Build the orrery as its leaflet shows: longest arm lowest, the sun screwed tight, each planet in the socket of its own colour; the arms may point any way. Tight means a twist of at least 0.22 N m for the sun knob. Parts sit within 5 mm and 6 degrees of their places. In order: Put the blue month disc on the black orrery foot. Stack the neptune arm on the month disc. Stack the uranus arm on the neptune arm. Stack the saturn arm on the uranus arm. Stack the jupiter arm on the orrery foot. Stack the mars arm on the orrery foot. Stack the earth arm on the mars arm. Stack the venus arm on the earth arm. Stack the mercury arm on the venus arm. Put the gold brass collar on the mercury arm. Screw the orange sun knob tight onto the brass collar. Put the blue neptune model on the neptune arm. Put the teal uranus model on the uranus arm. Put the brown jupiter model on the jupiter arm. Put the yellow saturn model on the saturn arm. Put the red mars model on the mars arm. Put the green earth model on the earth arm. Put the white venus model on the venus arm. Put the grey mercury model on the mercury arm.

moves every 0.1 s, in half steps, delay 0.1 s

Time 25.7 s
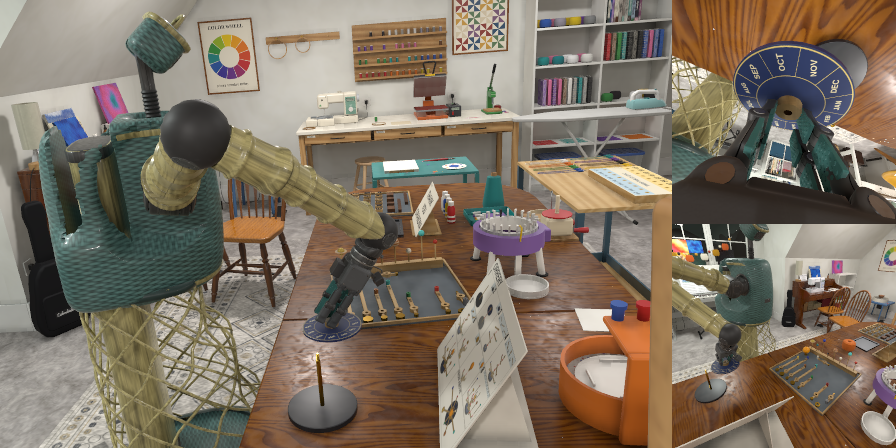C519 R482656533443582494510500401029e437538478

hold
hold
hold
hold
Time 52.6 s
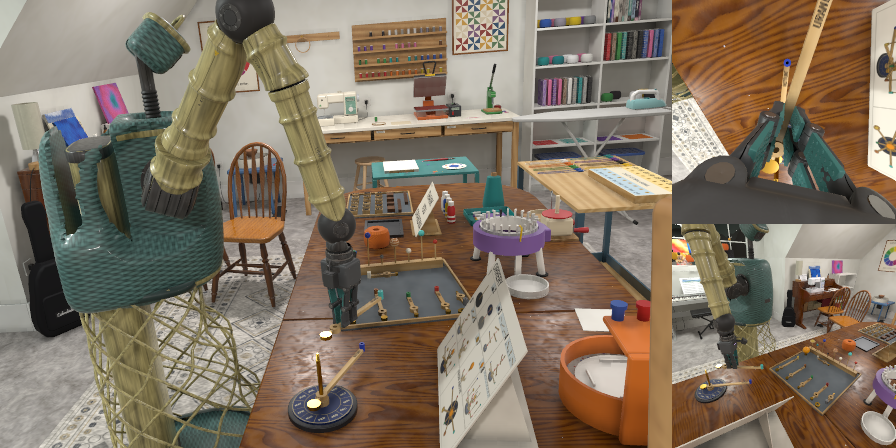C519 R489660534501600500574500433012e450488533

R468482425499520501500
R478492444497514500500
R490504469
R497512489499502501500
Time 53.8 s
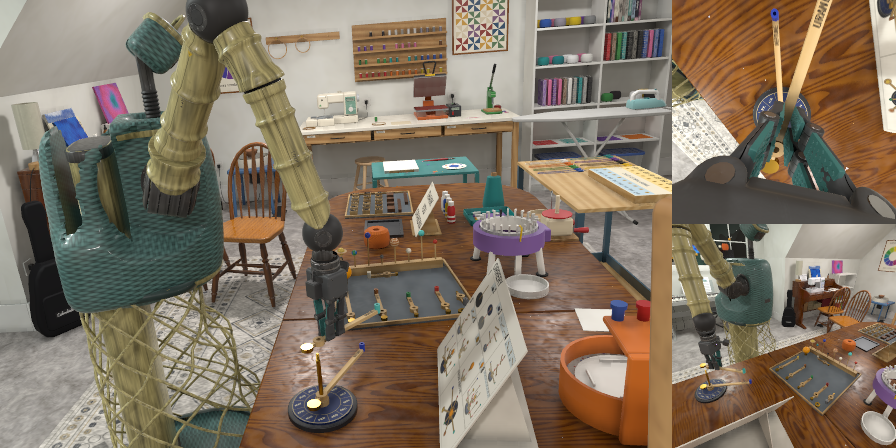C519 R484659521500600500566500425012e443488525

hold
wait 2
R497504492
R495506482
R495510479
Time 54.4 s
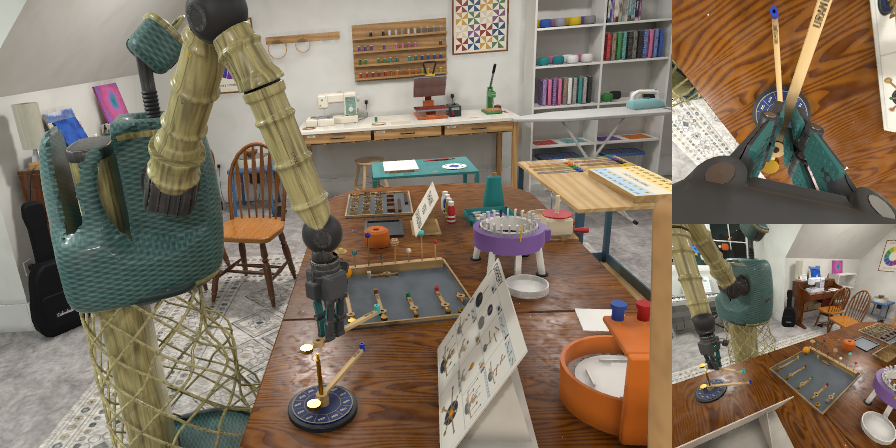C519 R483659519500600500566500425012e442489523

R495512482
R497516489
R499516499
R499516501
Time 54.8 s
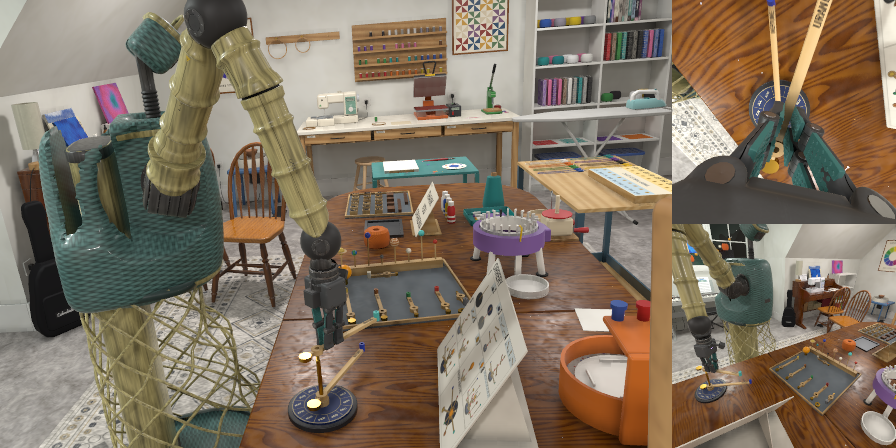C519 R483662517500600500566500425012e444491521

R499512501
R500508500
hold
hold
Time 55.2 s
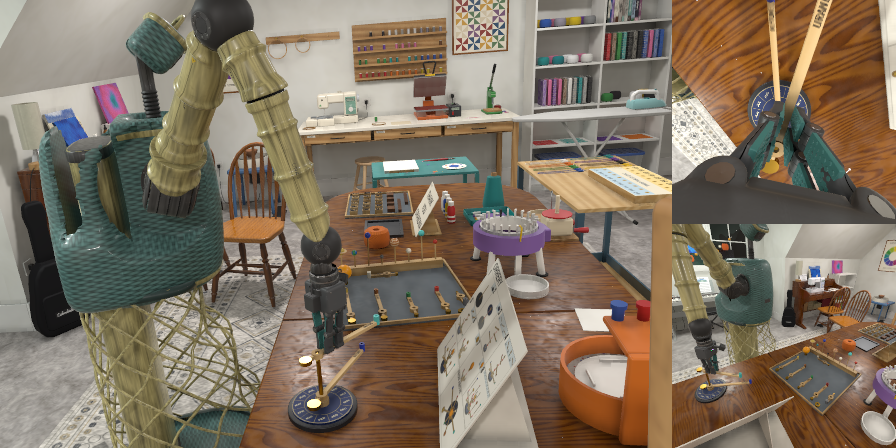C519 R482664516500600500566500425012e446492521

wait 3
R499500501
hold
hold
R500500503
hold
R499502501
R499510501
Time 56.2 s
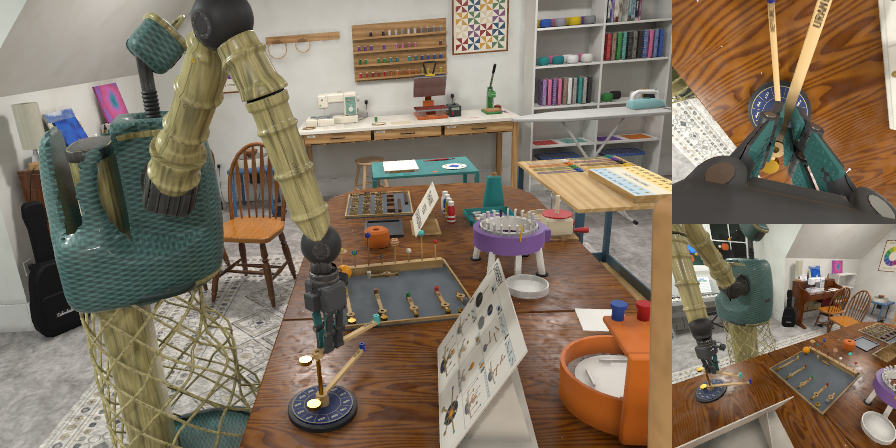C519 R482664517500600500566500425012e446492522

R500522500
R500540500
R501556501
R500564503
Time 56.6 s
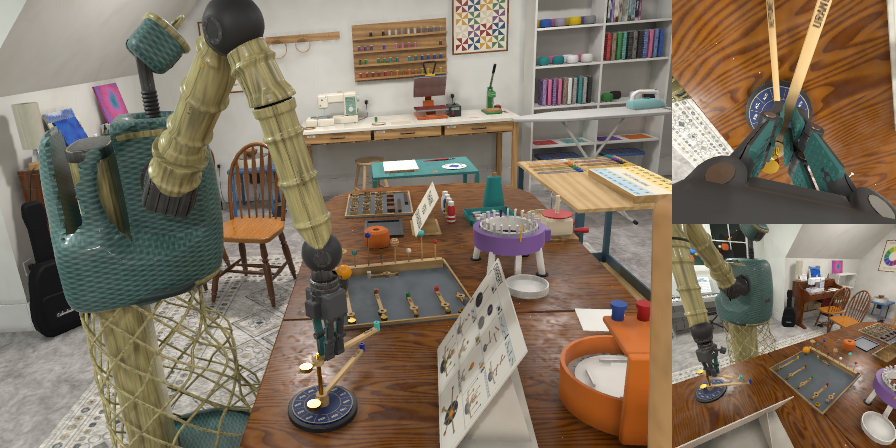C519 R482672517500600500566500425012e454498522

R500562503
R499558501
R499552501
R500538503
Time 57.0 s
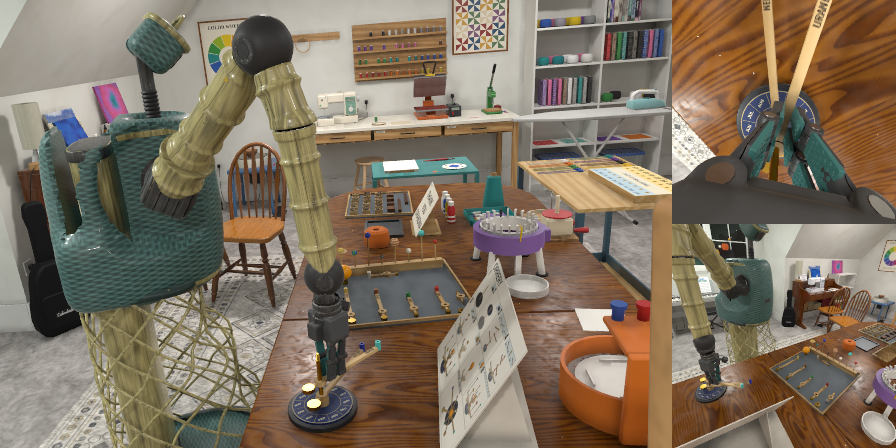C519 R482684516500600500566500425012e466508522

R500524503
R500514503
R500510503499500499514
R500506503
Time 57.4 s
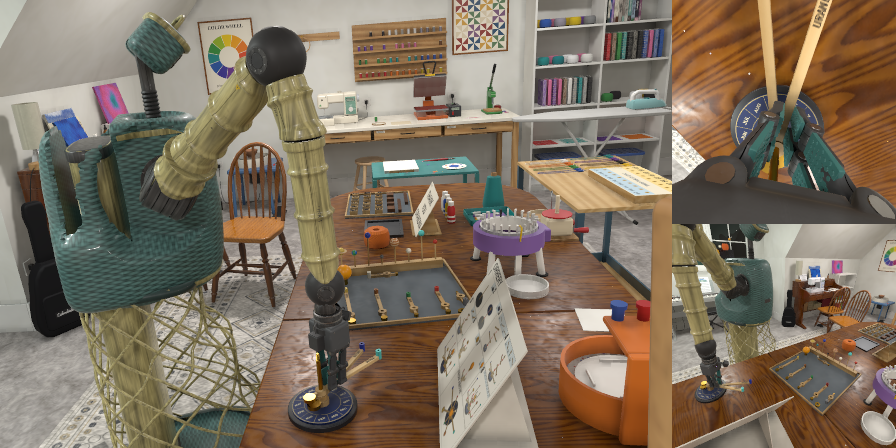C519 R483688517500600499566499425017e470511523

hold
hold
R499502499
hold
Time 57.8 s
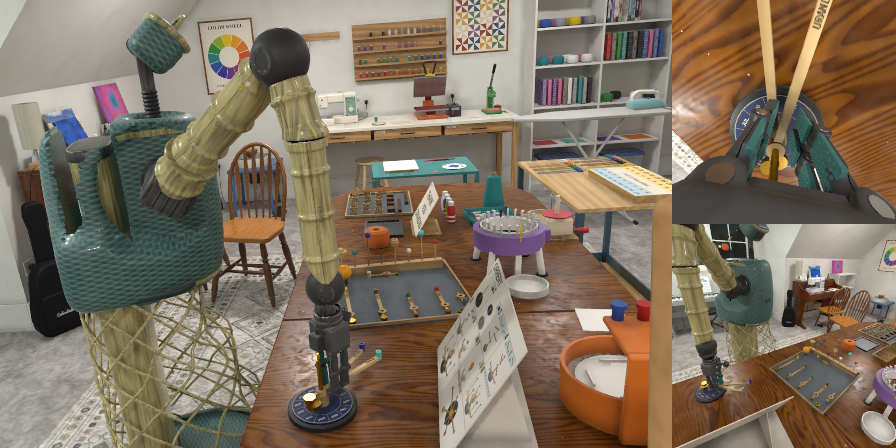C519 R482689517500600499566499425026e471512523

hold
R499488501
R499474504
R501466514500498500500
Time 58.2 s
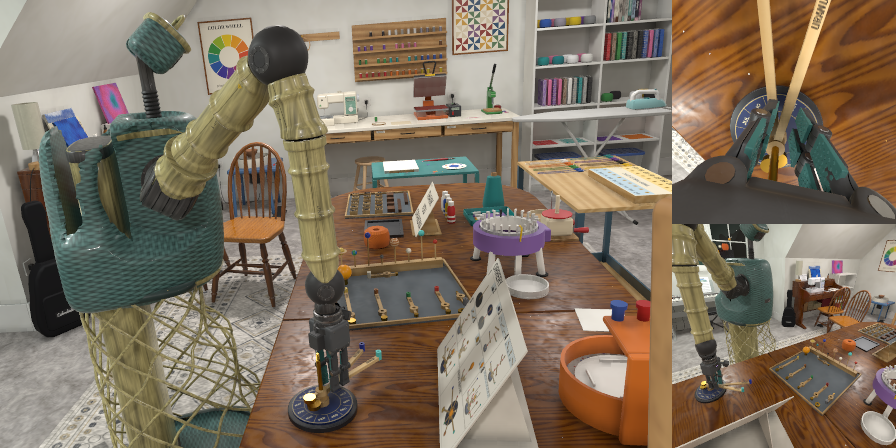C519 R483686517500600499566499425026e468509523

R506468529500494500500
R515480555500486500500
R522494577500480500500
R525500594500476500500
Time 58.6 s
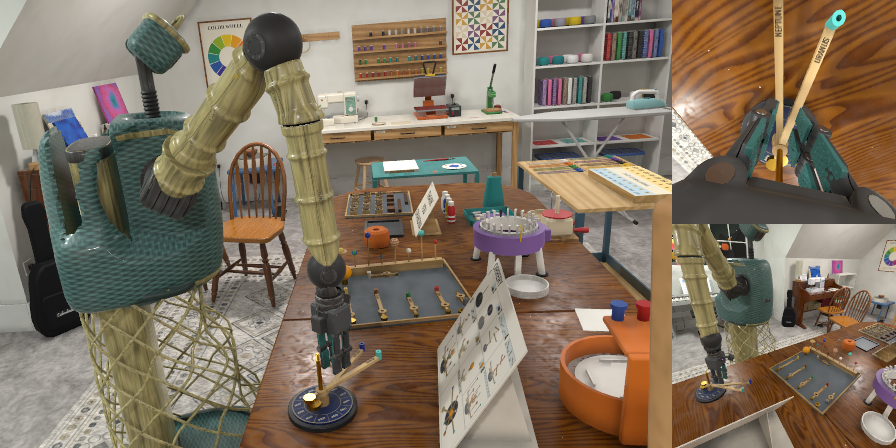C519 R485681528500600499573499431026e470504533

R526500602501474501500
R526500605501474501500
R526500605500474500500
R527500606501474499500
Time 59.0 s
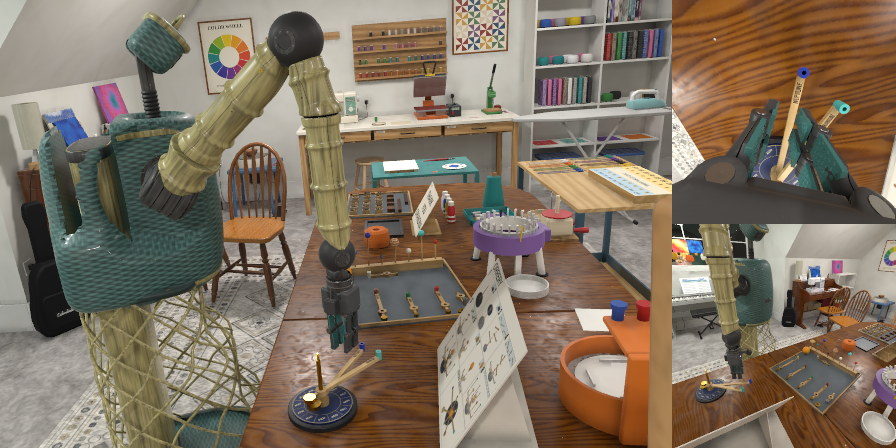C519 R491681550500600499585500447026e480504554

R523500608501474499500
R517500605500474500500
R513500607501474501500
R509500609503474500500
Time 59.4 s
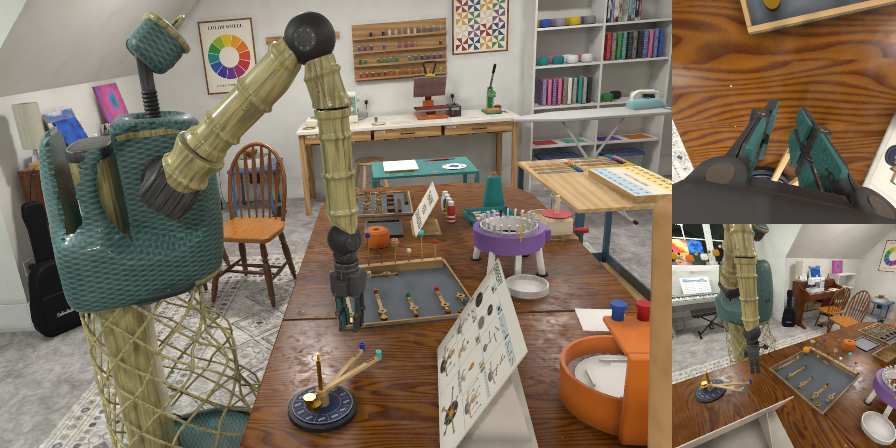C519 R495681573500600499594500465026e484503575

R505502607501474499500
R501502609500474500500
R496500611501474501500
R492500607503474500500
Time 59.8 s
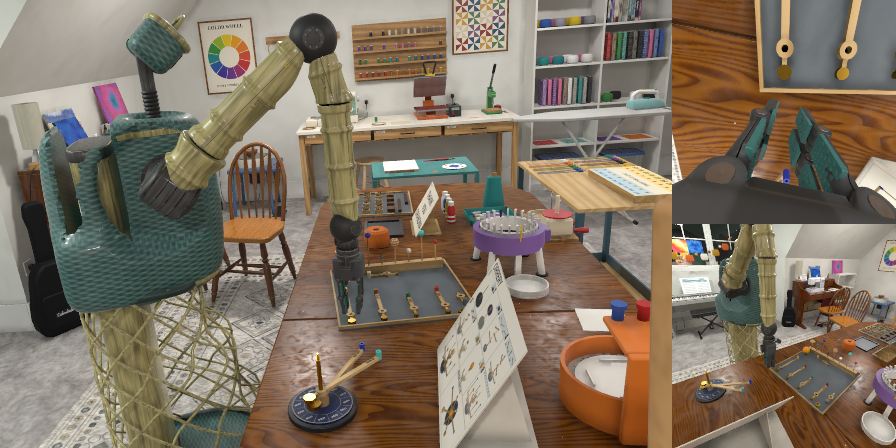C519 R496681597500600499599500484026e484503596

R490500602503474500500
R492502598500476500500
R494508589500480500500
R496524567503484500500
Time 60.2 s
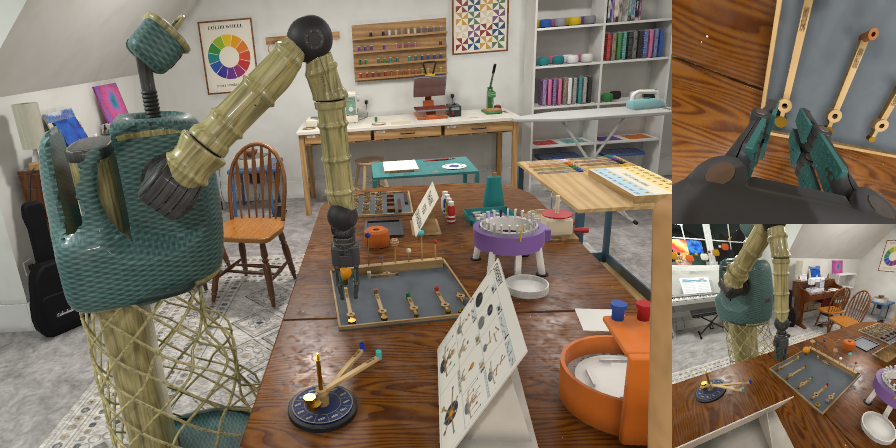C519 R494681618500600499600500502026e482504614

R498538541503490500500
R498538517
R499526507500498500500
R499514501
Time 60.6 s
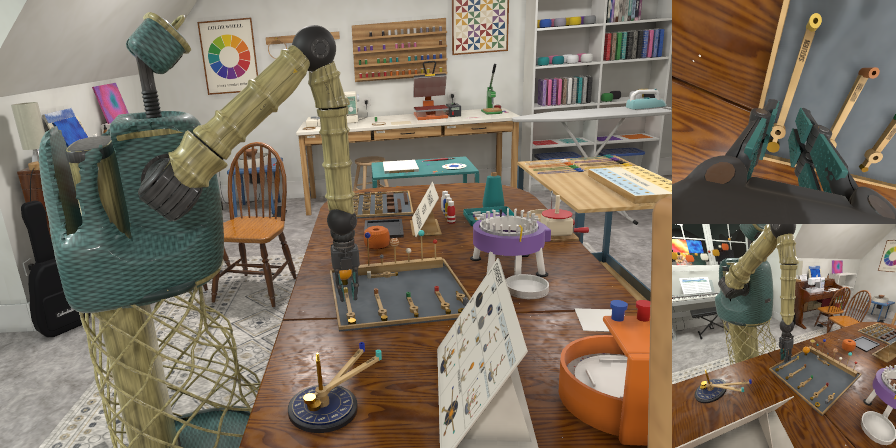C519 R493688624500600499600500507026e484511622

hold
hold
hold
hold
hold
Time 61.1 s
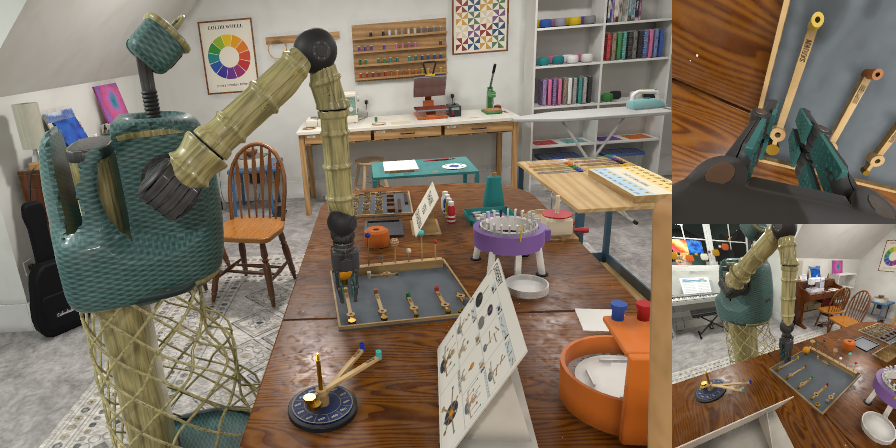C519 R493688624500600499600500507026e484511623

hold
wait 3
R501514501
R503526500500502500500
R503536500
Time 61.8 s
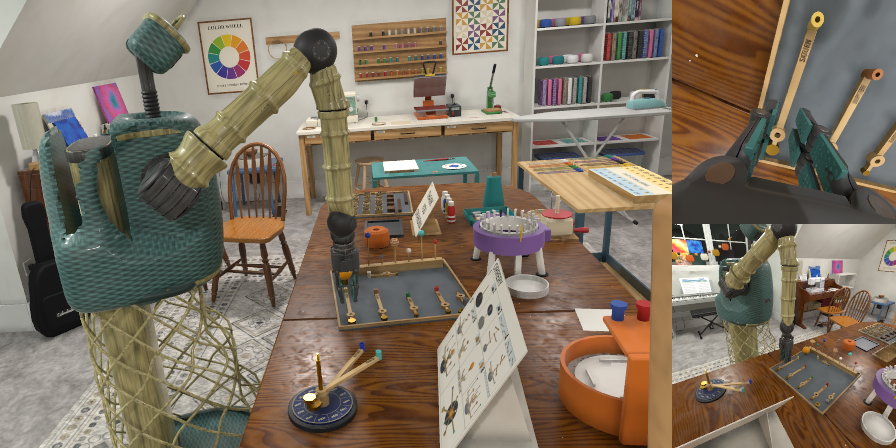C519 R493690624500600500600500507026e486514624

R503538500
R500532500
R500524500501500499500
R499514501
